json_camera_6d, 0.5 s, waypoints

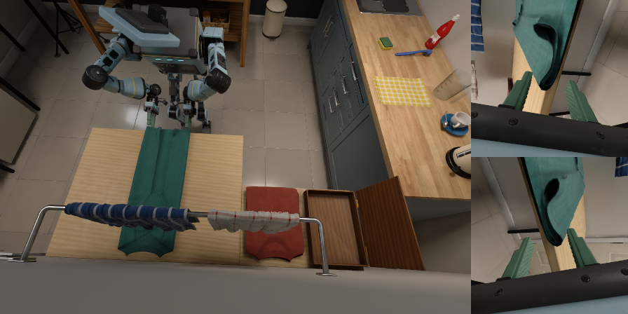R -508 -197 1303, -5 100 -8, 2 -8 -100, 51. L -287 -181 1304, -5 100 -8, -2 8 100, 51. Base. Camera 1131, 4 -42 -91
{"right": {"position": [-0.508, -0.197, 1.303], "rotation": [0.999, 0.048, 0.018, 0.022, -0.084, -0.996], "gripper": 0.051}, "left": {"position": [-0.287, -0.181, 1.304], "rotation": [-0.998, -0.054, -0.013, -0.017, 0.076, 0.997], "gripper": 0.051}, "base": [0.000, 0.000, 0.000]}

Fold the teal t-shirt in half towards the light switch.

{"right": {"position": [-0.510, -0.180, 1.301], "rotation": [0.999, 0.048, 0.018, 0.022, -0.084, -0.996], "gripper": 0.051}, "left": {"position": [-0.287, -0.166, 1.300], "rotation": [-0.998, -0.054, -0.013, -0.017, 0.075, 0.997], "gripper": 0.051}, "base": [0.000, 0.000, 0.000]}
